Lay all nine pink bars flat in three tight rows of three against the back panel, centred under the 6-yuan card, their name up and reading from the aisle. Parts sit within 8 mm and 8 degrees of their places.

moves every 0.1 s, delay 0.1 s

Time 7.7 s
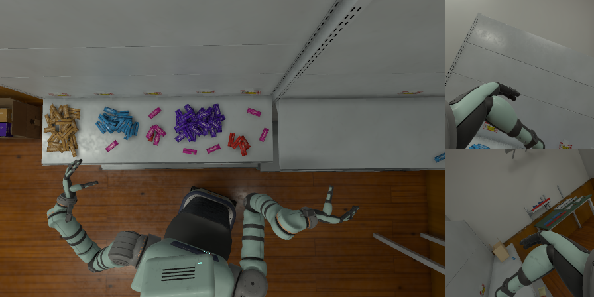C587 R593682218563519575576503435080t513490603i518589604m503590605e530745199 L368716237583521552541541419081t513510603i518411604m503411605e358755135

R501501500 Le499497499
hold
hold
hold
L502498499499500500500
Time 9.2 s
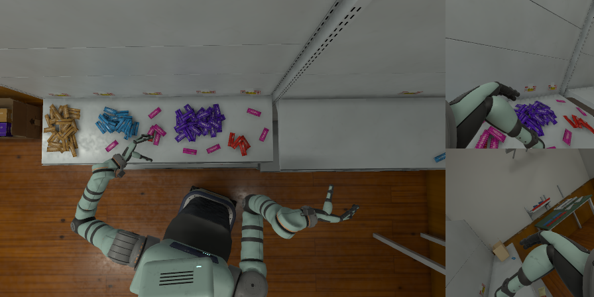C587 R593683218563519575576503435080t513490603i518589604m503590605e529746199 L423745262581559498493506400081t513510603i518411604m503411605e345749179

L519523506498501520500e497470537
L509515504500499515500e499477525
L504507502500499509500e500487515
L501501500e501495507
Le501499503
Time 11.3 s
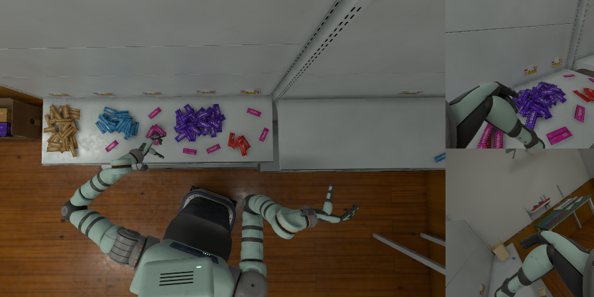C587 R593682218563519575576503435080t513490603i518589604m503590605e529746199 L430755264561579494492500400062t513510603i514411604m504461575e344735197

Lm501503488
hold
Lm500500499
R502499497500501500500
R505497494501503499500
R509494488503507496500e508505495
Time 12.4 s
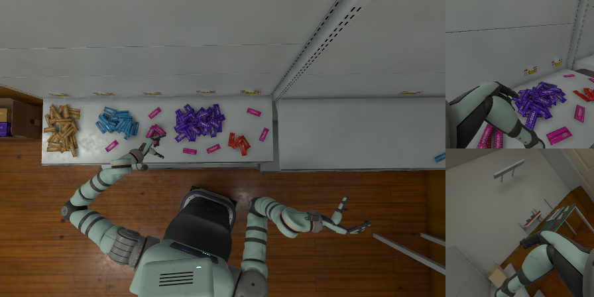C587 R602675205582494557557496418080t513490603i518589604m503590605e540752193 L430755264562579494491500400061t513511603i513411604m505463563e344735197

R500467469510513467500e533519472
R490464475508508461500e534519466
R479464486504502456500e535518461
R468469499499494453500e536516456
R459478513492486453500e537513451
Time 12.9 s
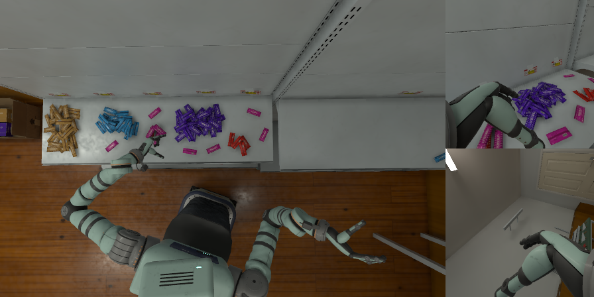C587 R595655193561433542535476410080t513490603i518589604m503590605e558762174 L430755264562579494491500400061t513511603i513411604m505463563e344735197

R454492526483479456500e536508448
R452509538475473460500e534503445
R453528545466469467500e532497443
R458547547458468476500e530491443
R466564544451470484500e527486444
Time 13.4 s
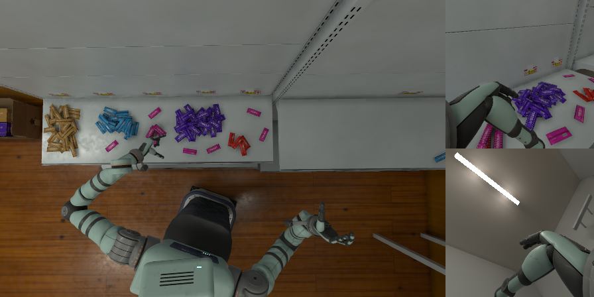C587 R567661214479445581533418453080t513490603i518589604m503590605e575763145 L430755264561579494491500400061t513511603i513411604m505463563e344735197

R476577537446475492500
R485585526445481499500e522476451
R496588515445488504500e525468452
R504587503446495506500e518469461
R510582493450502507500e513471468
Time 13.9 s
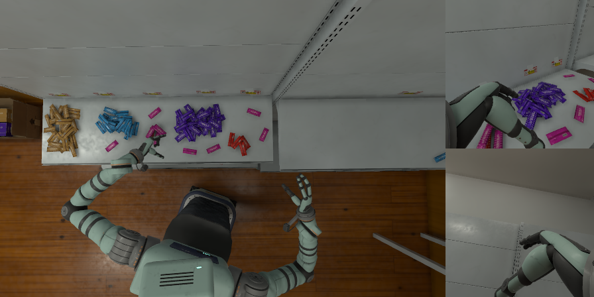C587 R557709229443532576530422555080t513490603i518589604m503590605e586751120 L430755264561579494491500400061t513511603i513411604m505463563e344735197

R514573486455507507500e511472474
R516563481460510506500e509474480
R516551479467511504500e508476485
R515540479474511502500e506479489
R513530481480510501500e505483493
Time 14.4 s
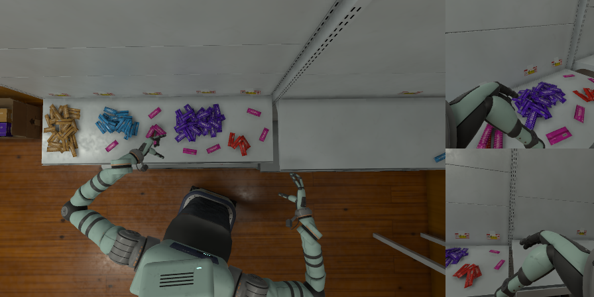C587 R565747220446571544549484586080t513490603i518589604m503590605e590739109 L430755264561579494492500400061t513511603i513411604m505463563e344735197

R510519486485508500500e504488496
R506510491491505500500e502494500
R502503496e501496500
hold
hold
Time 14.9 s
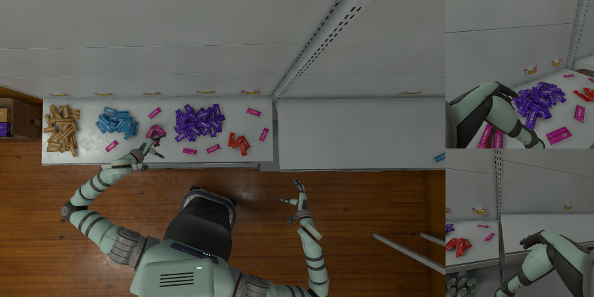C587 R569756214449579535557500582080t513490603i518589604m503590605e591735107 L430755264561579494492500400061t513511603i513411604m505463563e344735197

hold
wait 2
R499498498
R499497498
hold
hold
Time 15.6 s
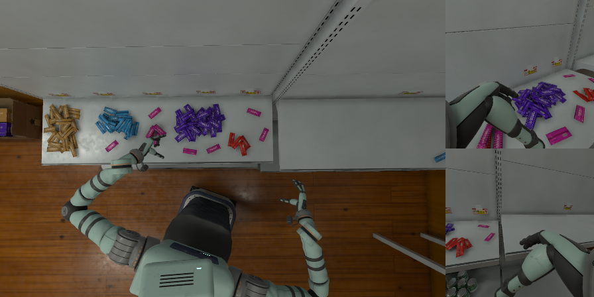C587 R569755214449579535557500582080t513490603i518589604m503590605e591735107 L430755264561579494492500400061t513511603i513411604m505463563e344735197

hold
R500498499m500497500
Ri498500500m500480498
Ri496500500m500457484
Ri496500500m501454463
Ri497500500m502471463
Rm501489477
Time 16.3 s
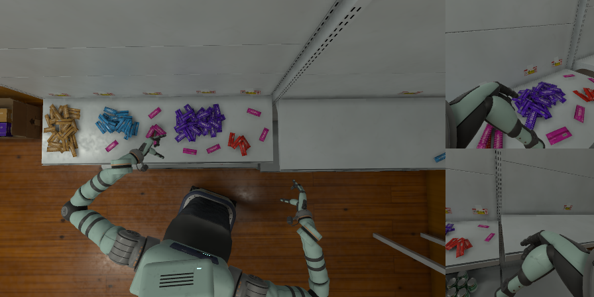C587 R569755214449579535557500582063t513490603i514589604m504541579e591735107 L430755264561579494492500400061t513511603i513411604m505463563e344735197

hold
Rm500499495
hold
hold
hold
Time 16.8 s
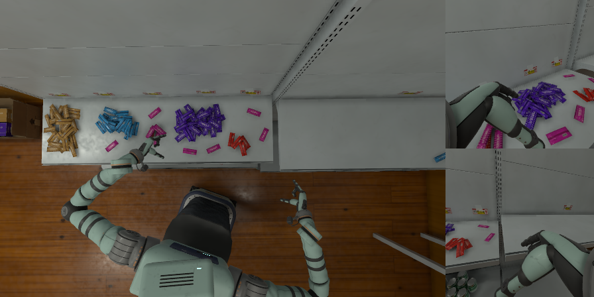C587 R569755214449579535557500582061t513489603i513589604m505537562e591735107 L430755264561579494491500400061t513511603i513411604m505463563e344735197

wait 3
L499499499
hold
hold
Rt500501500i500499500 L496499499500499500500t500498500i500501500
Rt500507501i500493501 L491500498500498500500t500493501i500506501
Rt500510499i500489496 L480503495501495500500t500490499i500511496
Rt500512494i500485489 L468508493501491500500t500488494i500515489
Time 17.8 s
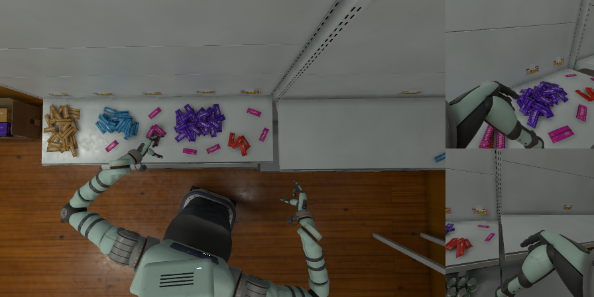C587 R569755214449579535557500582054t513494604i513584605m505537562e591735107 L427756264562579496494500400054t513506604i513416605m505463563e343735195

Rt500513487i500488487 L459512491500488500500t500487487i500513487
Rt500510488i500490491 L455514490500487500500t500490488i500510491
Rt500511492i500497496 L454516491500487501500t500490492i500503496e499513456
Rt500506497i500497499 L454518491500487501500t500494497i500503499
Rt500504499i500497500 L455519491500487500500i500503500
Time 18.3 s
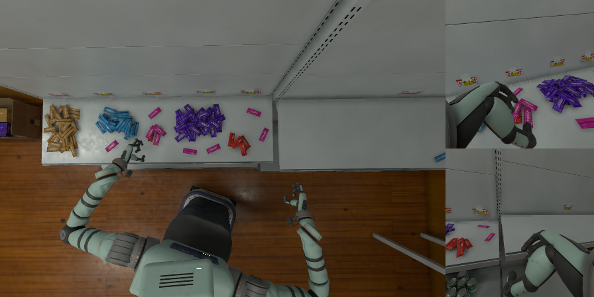C587 R569755214449579535557500582026t513513591i513567591m505537562e591735107 L401765259560579512519500402026t513487591i513433591m505463563e341741168

Ri500498500 L455519491500488500500i500502500
Rt500506498i501493498m500500498 L455520491500488501500t500494498i501507498m500500498
Rt500501500i500499500m501500500 L456521491500487501500t500499500i500501500m500500499
Rt501504499i501495499m500500499 L457522491500487500500t500496499i501505499m500500499
Rt500498501i499502501m500500501 L459521491500488500500t500502501i499498501m500500501
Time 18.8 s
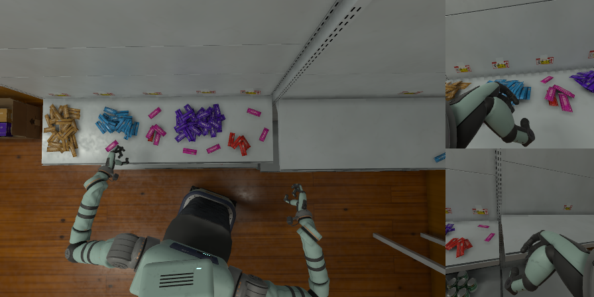C587 R569755214449579535557500582019t513517590i514561591m505537561e591735107 L376777255556578526542500409019t513483590i514439591m505463561e345744150

Ri500502501 L466519492500490501500
L474515494500493501500
L484509497500496500500i500499500
L493503499500498500500
L498500499
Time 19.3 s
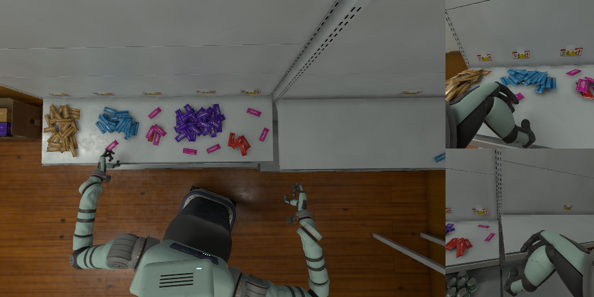C587 R569755214449579535557500582022t513516591i514563592m505537562e591735107 L364784253553579532552500415022t513485591i514437591m505463562e347746145

hold
hold
B504501503
B516503513
L500500501 B531507524
B542510533
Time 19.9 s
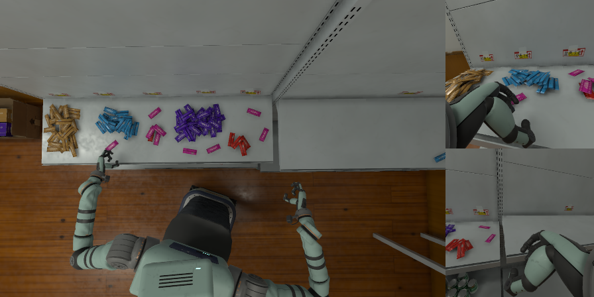C587 R567754220449578535555499584022t513515591i514563592m505537562e592735119 L361783253551579534555501416022t513485591i514437591m505463562e348746147

B546511537
B543509534
B533507526
B518504514
hold
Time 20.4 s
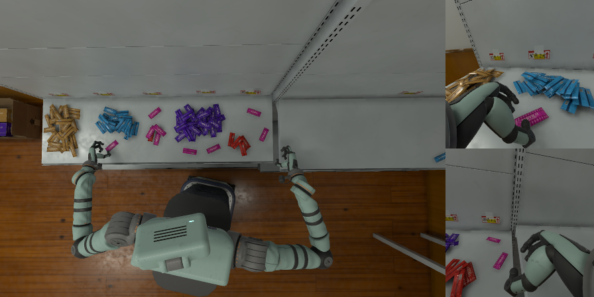C587 R558756257445579527545501589022t513515591i514563592m505537562e595734153 L349785265547579539564500423022t513485591i514437591m505463562e348746155

hold
hold
hold
hold
hold
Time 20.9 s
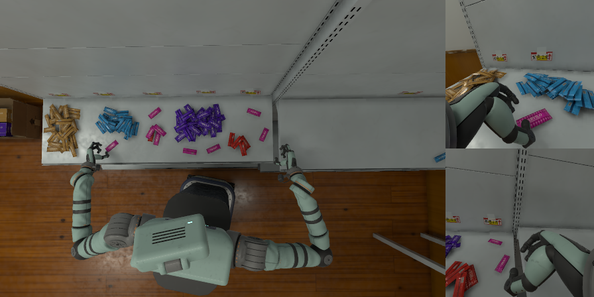C587 R558755256445579527545500589022t513515591i514563592m505537562e595735154 L349784264547579540564500423022t513485591i514437591m505463562e348746155

hold
hold
hold
hold
hold
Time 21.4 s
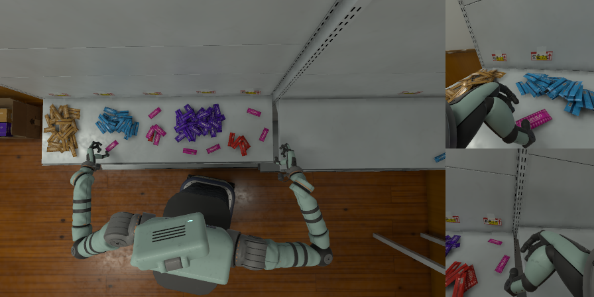C587 R558755256445579528545500589022t513515591i514563592m505537562e595735153 L349784264547579540564500423022t513485591i514437591m505463562e348746155

hold
hold
L501500499
L502502501
L506508504
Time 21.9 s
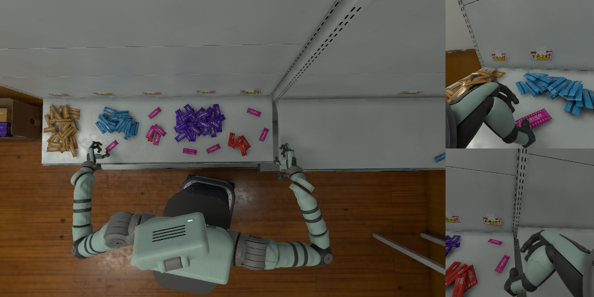C587 R558755256445579527545500589022t513515591i514563592m505537562e595735153 L349785265547579540564500423022t513485591i514437591m505463562e348746155

L509513505
L509515505
L507515505t500497500i500503500
L505511503t501495500i501505500
L503507501
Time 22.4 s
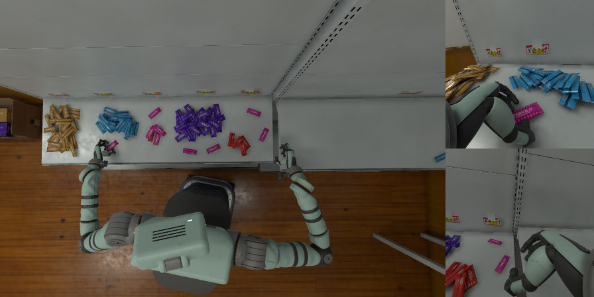C587 R558755256445579527545500589022t513515591i514563592m505537562e595735153 L353793268547579540564500423018t513482591i514439591m505463562e352754158

L501504500t501497500i501505500
L500504499t500502500i500505501
hold
Li500505500
Li500506500
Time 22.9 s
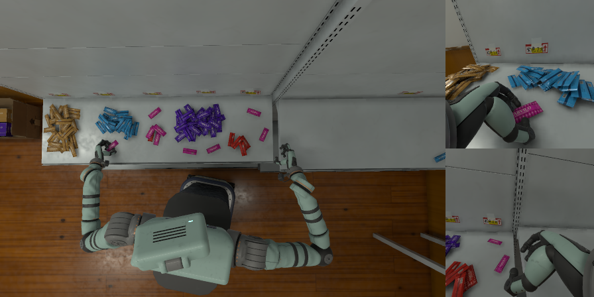C587 R558755256445579527545500589022t513515591i514563592m505537562e595735153 L353793268547579540564501423015t514482591i514445592m505463561e352754159

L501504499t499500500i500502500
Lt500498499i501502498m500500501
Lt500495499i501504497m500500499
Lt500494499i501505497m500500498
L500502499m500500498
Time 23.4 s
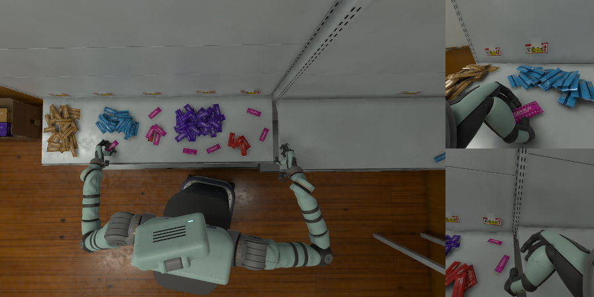C587 R558755256445579527545500589022t513515591i514563592m505537562e595735153 L354794268547579539564501423013t515480591i515447591m505463559e352754159

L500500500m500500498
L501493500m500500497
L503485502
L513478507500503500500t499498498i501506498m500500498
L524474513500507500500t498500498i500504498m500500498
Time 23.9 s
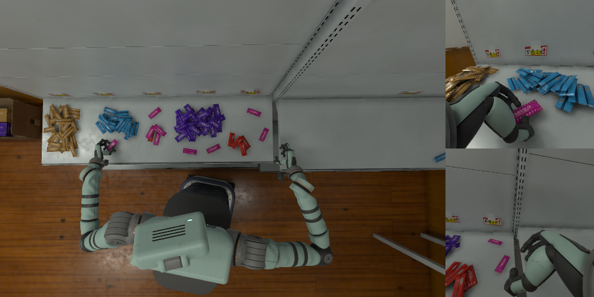C587 R558755256445579527545500589022t513515591i514563592m505537562e595735153 L355790269547579539564500423012t515479591i515446592m505463555e352754159

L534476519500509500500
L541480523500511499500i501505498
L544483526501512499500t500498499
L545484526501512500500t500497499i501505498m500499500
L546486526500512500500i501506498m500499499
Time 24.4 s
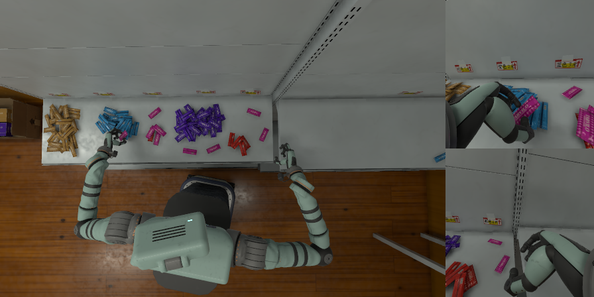C587 R558755256445579527545500589022t513515591i514563592m505537562e595735153 L377779281554579529548500412013t514480591i515447592m505463554e346753173

L546488526500512500500t499496498e501505547
L546490526500512500500i501507497e505506547
L546492526500512499500e509505548
L546494526500513499500i501507497e513505548
L546496526500513500500
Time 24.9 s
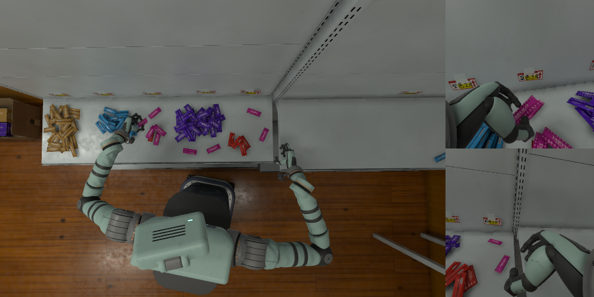C587 R558755256445579527545500589022t513515591i514563592m505537562e595735153 L405774297560579514524500403013t515479591i514446592m505462553e349756205

L547498527501512500500
L546501526501511499500
L539504522500510499500
L531505517500508500500
L519504510500505500500
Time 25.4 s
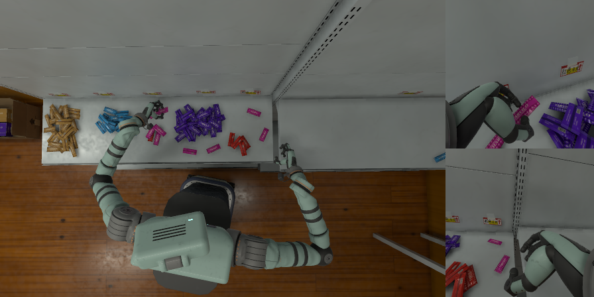C587 R558755256445579527545500589022t513515591i514563592m505537562e595735153 L426775310561579503505500400013t515479591i514446592m505462553e359758223

L508501503
L502500500501501499500t499498498i501506497
Lt499500499i501504498
Lt499501499m500501501
Lm500501502
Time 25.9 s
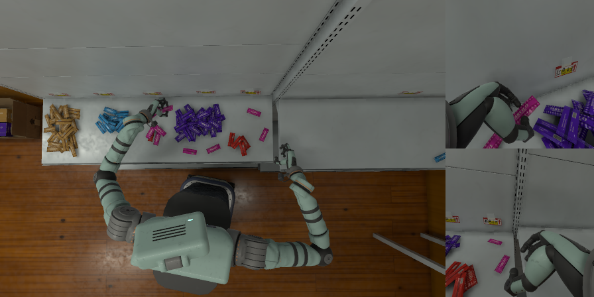C587 R558755256445579527545500589022t513515591i514563592m505537562e595735153 L430776312562579501501500400013t514480591i515446592m505462553e363759227

hold
Lm500500502 B501494500
B503484500
B505474500
B506464500
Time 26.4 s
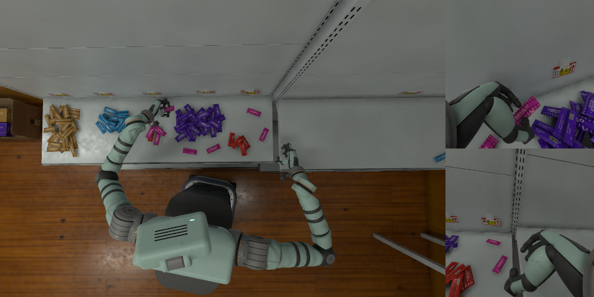C587 R561755256445579527545500589022t513515591i514563592m505537562e598735153 L434777312562578501501500400013t514481591i515447592m505463555e366759227

B507454500
B509447500
B510442500
B510439500
B511437500
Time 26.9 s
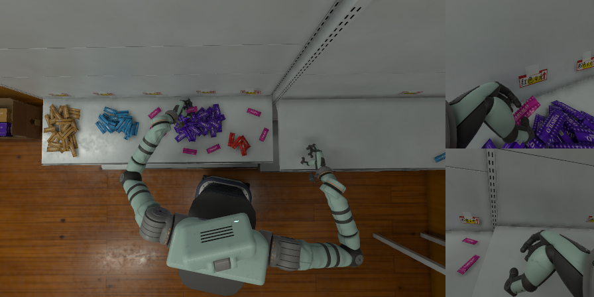C587 R595755255445579527545500589022t513515591i514563592m505537562e631735152 L467777311562579501501500400013t514481591i515447592m505463556e399759226

B511437500
B510439500
B509444500
L498498499 B509450500
B507458500
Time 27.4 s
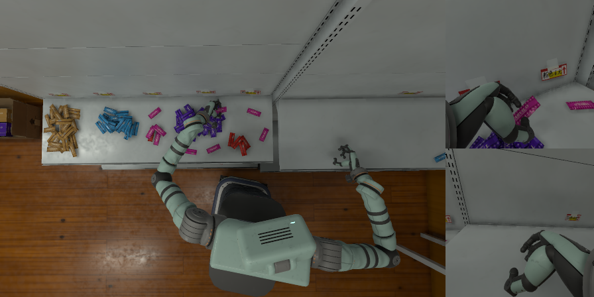C587 R626755254445579527545500589022t513515591i514563592m505537562e659735151 L498776309561579501501500400013t514481591i515447592m505463556e427759225

B505467500
B504478500
B502488500
hold
Lt500498499i500502499
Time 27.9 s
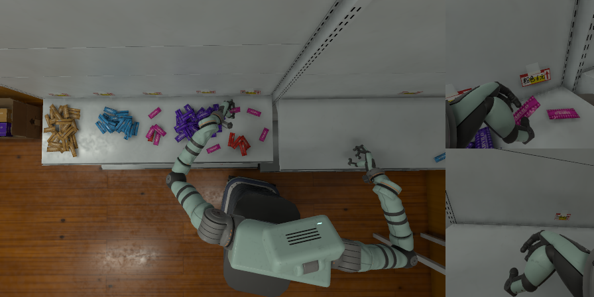C587 R639755254445579527545500590022t513515591i514563592m505537562e676734151 L511776309562579501501500400013t514481591i515447592m505463556e443759225

hold
hold
hold
hold
hold
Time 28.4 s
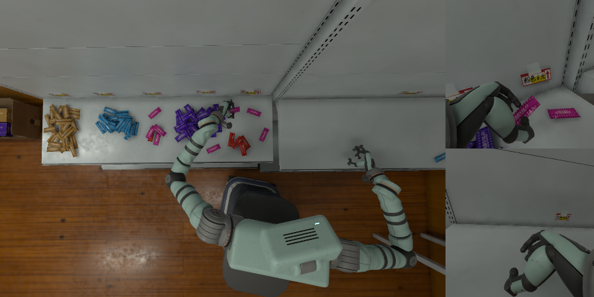C587 R639755254445579527545500589022t513515591i514563592m505537562e675735151 L511776309562579501501500400013t514480590i515446592m505463556e443759225

hold
hold
L500500500
L501503503
L502510508
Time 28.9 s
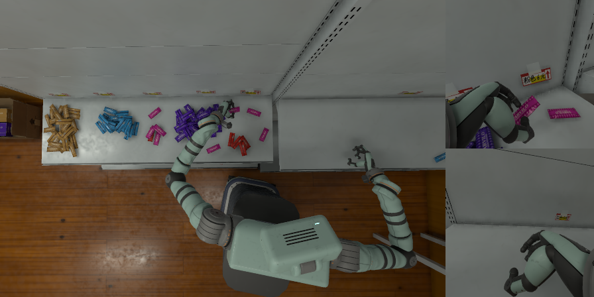C587 R638755254445579527545500589022t513515591i514563592m505537562e675735151 L511777309562579501501500400013t514480590i515446592m505463556e443759225

L504517513500501500500
L504521515
L504523512
L502520508i500504499
L501516504i500503499
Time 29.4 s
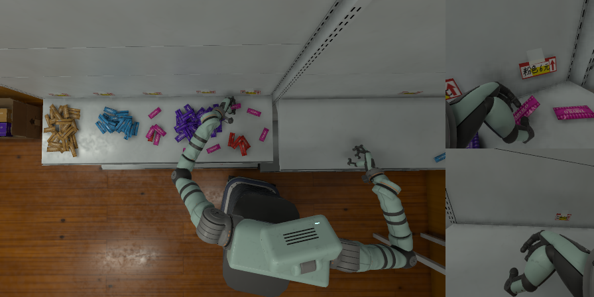C587 R638755254445579527545500589022t513515591i514563592m505537562e675735151 L513788316562579500500500400013t514480590i515446592m505463556e449761228

L500511501t500499500i500501500
L499507500t500501500i500500499
L499503499t500502500i500499500
L500500499t500503500i500498500
Lt499503500i499497500
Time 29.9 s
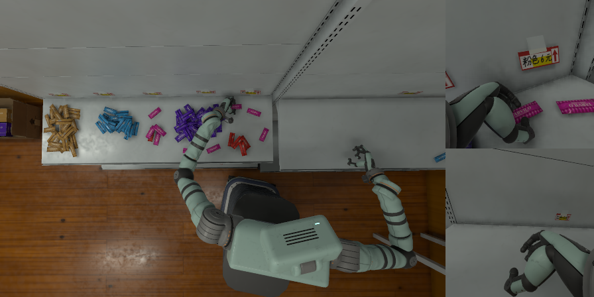C587 R638755254445579527545500589022t513515591i514563592m505537562e675735151 L513793317562579500500500400015t514482590i515446592m505463556e452763228

Lt499504500i499495500
hold
hold
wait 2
L499498499
L499496499
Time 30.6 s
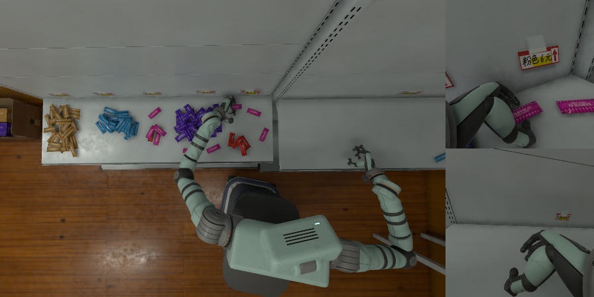C587 R638755254445579527545500589022t513515591i514563592m505537562e675735151 L513793317562579500500500400022t513486590i514441592m505463556e452763228

L500492498t500498500i500499500m500500501
L501488495500501500500t500499500i499496500m500500503
L504485487500503500500t500499500m500500505
L509483478500505500500
L517484472500509500500i500499499m500500503
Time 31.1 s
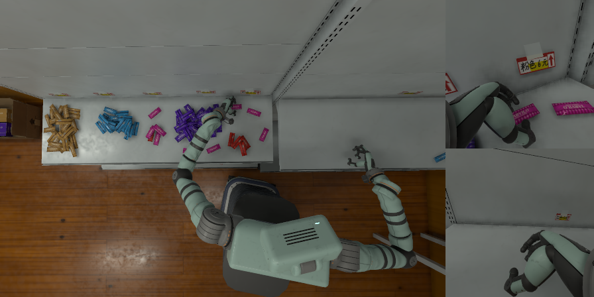C587 R638755254445579527545500589022t513515591i514563592m505537562e675735151 L514789315561579499498500400022t513485590i513437592m505463559e450762227

L523486471500513500500m500500502
L527490483499515500500
L529494499499515499500
L527497513500514499500
L521499520500511500500
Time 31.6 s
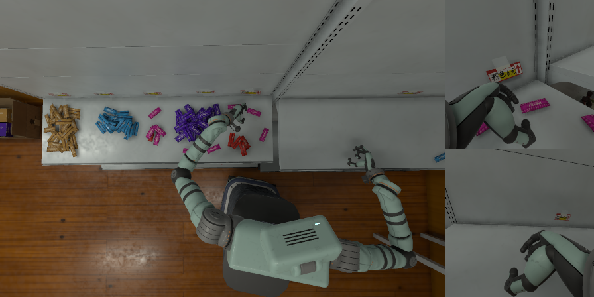C587 R638755254445579527545500589022t513515591i514563592m505537562e675735151 L527783305559579485476500403022t513485590i513437591m505463562e450760230

L512500516500506500500
L504500507500503500500
hold
L500498499
hold
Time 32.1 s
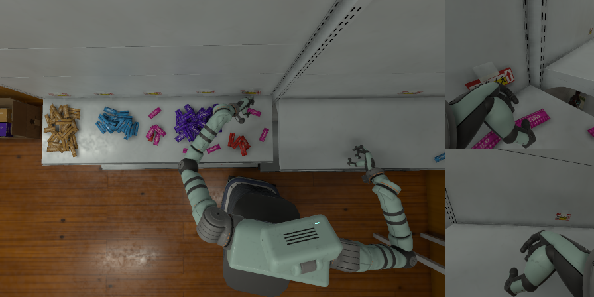C587 R638755254445579527545500589022t513515591i514563592m505537562e675735151 L533784311557579478464500407022t513485590i513436591m505463562e457758239

hold
hold
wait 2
L500500499
L501502499
L505508497
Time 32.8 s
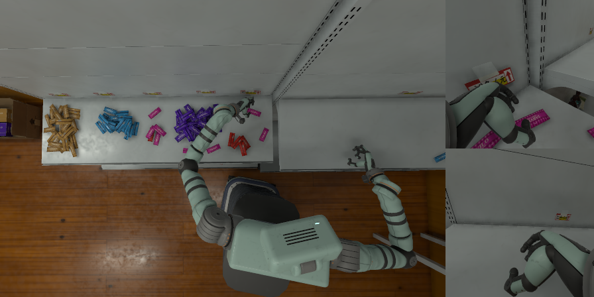C587 R638755254445579527545500589022t513515591i514563592m505537562e675735151 L533784311557579478465500406022t513485590i513436591m505463562e458758239

L508513496
L508515496
L507514496501501500500t500497500i500502500
L504511497t501495500i501505500
L502507498
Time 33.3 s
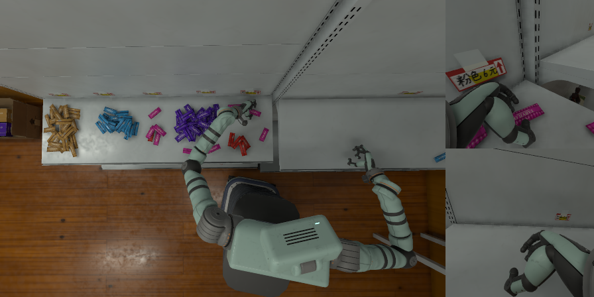C587 R639755254445579527545500589022t513515591i514563592m505537562e675735151 L537792310557579478464500407021t514483591i514438591m505463562e461762237

L501503498i500505501e506504498
Lt500498500i500504501
Lt499503500i500505500
Li501505500
Li501505500
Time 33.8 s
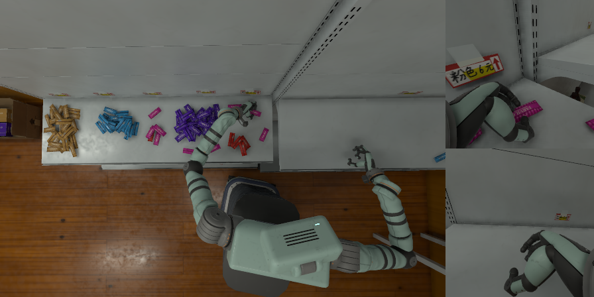C587 R639755254445579527545500589022t513515591i514563592m505537562e675735151 L538793309557579478464501407015t514481591i514445592m505463561e463762236

Lt500498500i500502499m500500501
Lt500495499i500503498m500500499
Lt501493498i501504497m500500497
hold
Lm500500497
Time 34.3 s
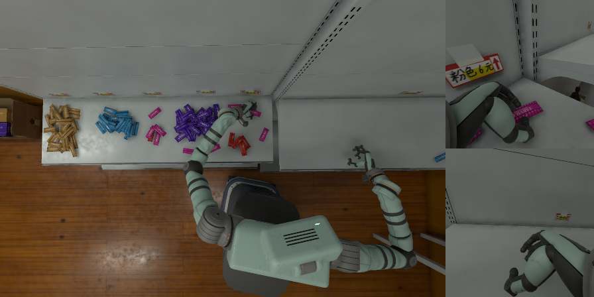C587 R639755254445579527545500589022t513515591i514563592m505537562e675735151 L538793309557579478464500407013t514480591i515446591m505463559e463762236

L499498499t499496498m500500497
L499492499
L500486498500501500500t498498498i500505498m500500498
L500484493500504501500t499500499i500504499m500500498
L500484487501508503500t499501499
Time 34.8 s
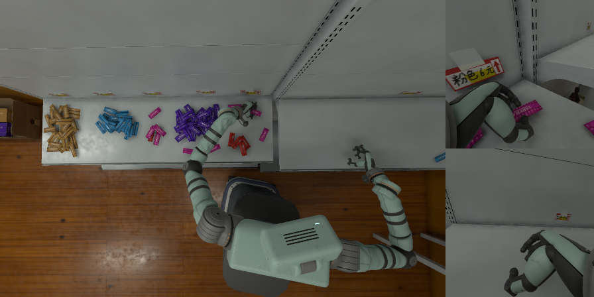C587 R639755254445579527545500589022t513515591i514563592m505537562e675735151 L538790309556579477463500407012t514479590i515445592m505463555e461761237

L501487482502512504500m500499500
L502491478503515505500t500499499i501504498m500500501
L502493476504517505500t500498499i501504498
L502494476504517505500t500497499m500500499
L502495476504516505500t500496499i501505497
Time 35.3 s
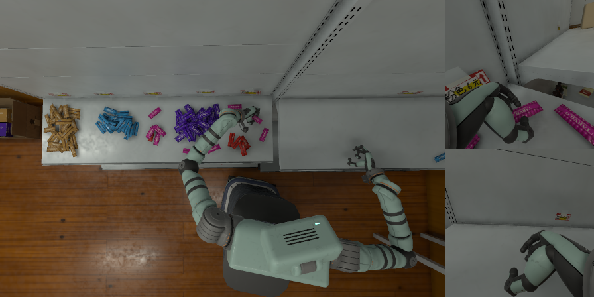C587 R638755254445579527545500589022t513515591i514563592m505537562e675735151 L539785297542585469440501420013t514480590i515446592m505463555e457758238

L502496476504516505500i501506497m500499498
L502497476504517504500
L502497476504517504500t499497498
L502497476505516504500
L502497476505516503500
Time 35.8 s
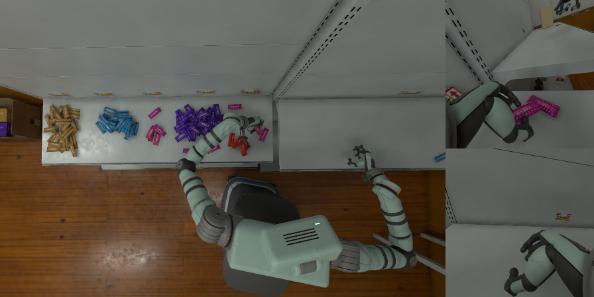C587 R638755254445579527545500589022t513515591i514563592m505537562e675735151 L540784285525591467420500440013t514479591i515445592m505462553e455756239

L501499476505516503500
L501499476506516503500e501502500
L502499476506516503500e502503499
L502499476505516502500
L502500475506517501500
